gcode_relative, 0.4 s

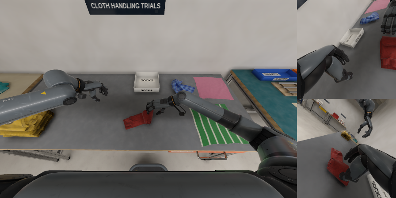R 460 -32 882, 0 37 -93, 1 93 37, 46, tips 17 15 124, 26 78 125, 6 78 124, -15 78 121. L 494 275 1009, 1 0 -100, -89 45 -1, 36, tips 17 -21 123, 26 -73 125, 6 -73 125, -15 -73 121. Base. Head 0 52. Camera 125 0 1456, 62 0 -79, 0 -100 0

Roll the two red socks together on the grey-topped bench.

T1 G91 G1 X-0.4 Y-6.0 Z-13.7 A11.5 B-0.1 C-5.5 S46.6
T2 G91 G1 X0.0 Y0.0 Z0.0 A0.0 B0.0 C0.0 S36.4
